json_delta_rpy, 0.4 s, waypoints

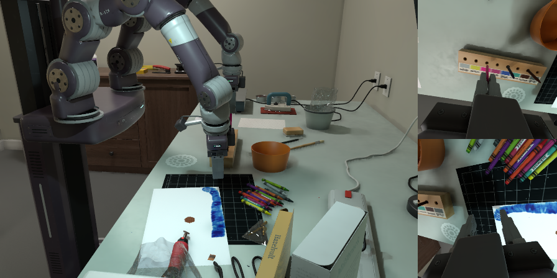R 448 -213 67, 0 30 -96, 16 -94 -29, 51. L 461 110 140, 0 0 -100, 0 -100 0, 7. Base. Camera 539 -1031 442, -13 93 -34, 99 13 -1

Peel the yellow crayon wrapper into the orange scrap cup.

{"right": {"position": {"x": 14.7, "y": -14.0, "z": -0.3}, "rotation": {"roll": -6.0, "pitch": 3.2, "yaw": -16.0}}, "left": {"grip": 0.04}, "base": {"forward": -0.1, "left": 0.0, "turn_left": 0.0}}
